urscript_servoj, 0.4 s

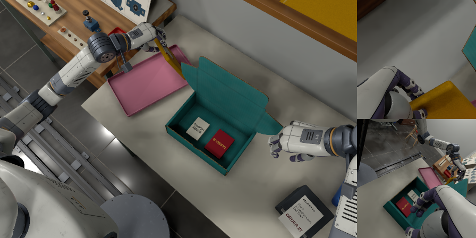R joints 92 65 -74 79 125 -101 -76, 501 -370 1095, 0 0 -100, -17 99 0, 26, tips 15 26 125, 23 67 125, 6 67 126, -10 40 66, -22 39 60. L joints 36 30 -26 102 33 -51 12, 679 155 988, 49 -21 -85, -78 33 -53, 15, tips 14 -25 125, 25 -54 126, 6 -57 125, -10 -40 66, -22 -39 59. Torso joints 687. Base. Camera 224 -277 1760, 29 26 -92, 56 -83 -6
servoj([1.5982, 1.1337, -1.2951, 1.3826, 2.1842, -1.7656, -1.3333]) # right
rq_move(187) # right
set_thumb([0.015, 0.026, 0.125]) # right
set_index([0.023, 0.067, 0.125]) # right
set_middle([0.006, 0.067, 0.126]) # right
set_ring([-0.010, 0.040, 0.066]) # right
set_little([-0.022, 0.039, 0.060]) # right
servoj([0.6233, 0.5240, -0.4526, 1.7801, 0.5789, -0.8890, 0.2018]) # left
rq_move(214) # left
set_thumb([0.014, -0.025, 0.125]) # left
set_index([0.025, -0.054, 0.126]) # left
set_middle([0.006, -0.057, 0.125]) # left
set_ring([-0.010, -0.040, 0.066]) # left
set_little([-0.022, -0.039, 0.059]) # left
set_torso([0.687])
set_base([0.000, 0.000, 0.0000])

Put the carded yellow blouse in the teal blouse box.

servoj([1.5980, 1.1342, -1.2952, 1.3836, 2.1838, -1.7648, -1.3325]) # right
rq_move(188) # right
set_index([0.023, 0.066, 0.125]) # right
set_little([-0.021, 0.039, 0.060]) # right
servoj([0.6561, 0.5342, -0.4428, 1.8101, 0.5973, -0.9424, 0.2145]) # left
rq_move(255) # left
set_thumb([0.019, -0.062, 0.111]) # left
set_index([0.020, -0.041, 0.119]) # left
set_middle([0.005, -0.040, 0.117]) # left
set_ring([-0.010, -0.040, 0.061]) # left
set_little([-0.020, -0.039, 0.055]) # left
set_base([0.000, 0.000, 0.0002])
